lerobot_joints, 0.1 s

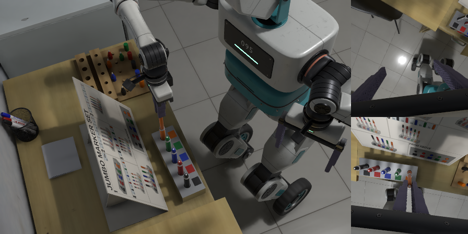R joints 109 28 -93 103 -74 91 -91, 418 -83 198, 2 0 -100, -24 -97 0, 11. L joints 160 79 -115 128 -51 115 -105, 249 330 306, 0 0 -100, 33 -94 0, 128. Torso joints 278. Base. Camera 820 625 1398, -30 -46 -84, -79 61 -6
{"right_j1.pos": 108.6, "right_j2.pos": 27.8, "right_j3.pos": -93.1, "right_j4.pos": 103.2, "right_j5.pos": -73.7, "right_j6.pos": 91.5, "right_j7.pos": -90.8, "right_grip.pos": 8, "left_j1.pos": 159.6, "left_j2.pos": 78.6, "left_j3.pos": -114.6, "left_j4.pos": 128.0, "left_j5.pos": -50.8, "left_j6.pos": 115.2, "left_j7.pos": -105.0, "left_grip.pos": 100, "t1.pos": 278.1, "forward.pos": 0.0, "left.pos": 0.0, "turn_left.pos": 0.0}

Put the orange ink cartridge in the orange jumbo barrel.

{"right_j1.pos": 108.1, "right_j2.pos": 27.8, "right_j3.pos": -93.3, "right_j4.pos": 103.5, "right_j5.pos": -74.2, "right_j6.pos": 91.0, "right_j7.pos": -90.7, "right_grip.pos": 6, "left_j1.pos": 159.6, "left_j2.pos": 78.6, "left_j3.pos": -114.6, "left_j4.pos": 128.0, "left_j5.pos": -50.8, "left_j6.pos": 115.2, "left_j7.pos": -105.0, "left_grip.pos": 100, "t1.pos": 278.1, "forward.pos": 0.0, "left.pos": 0.1, "turn_left.pos": 0.0}
